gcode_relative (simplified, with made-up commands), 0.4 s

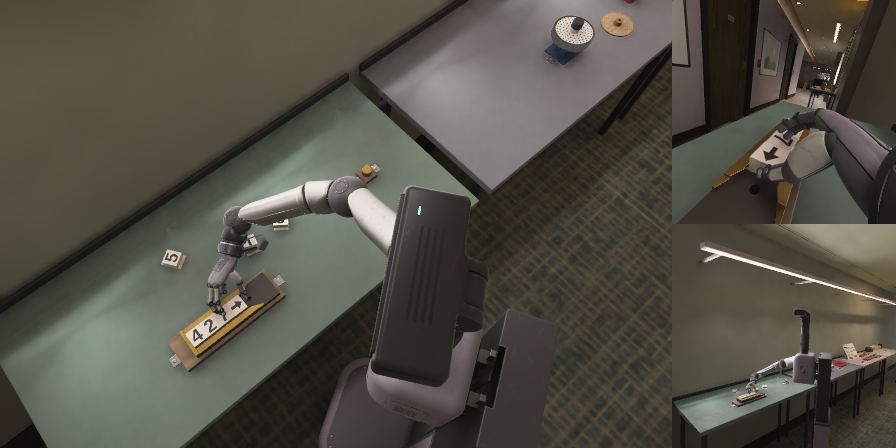R 482 -56 60, -49 55 -68, 46 82 33, 52, tips 14 6 105, 20 70 105, 6 70 106, -8 34 55. Base. Camera 117 233 1311, 15 -41 -90, -94 -34 0

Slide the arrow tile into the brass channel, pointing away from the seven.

G91 G1 X-6.7 Y-11.0 Z9.7 A0.1 B0.2 C-0.5 S31.7
M100 (thumb) 0.4 14.1 -2.0
M100 (index) -1.0 -7.4 -1.0
M100 (middle) -1.0 -8.1 -2.0
M100 (ring) 0.0 -0.4 -1.9
